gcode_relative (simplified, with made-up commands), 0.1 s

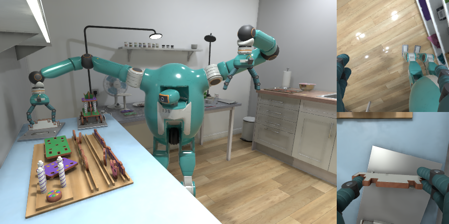R 222 -730 97, 15 8 -98, 58 -81 3, 84, tips 0 -53 146, 12 45 147, -12 51 147. L 316 314 299, 0 0 -100, 0 -100 0, 126, tips 0 75 145, 12 -74 147, -12 -74 147. Base. Camera 1250 3 414, -97 -3 -25, -3 100 0

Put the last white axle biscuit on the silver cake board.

T1 G91 G1 X-2.5 Y-9.6 Z-3.7 A0.0 B-0.1 C-2.9 S68.7
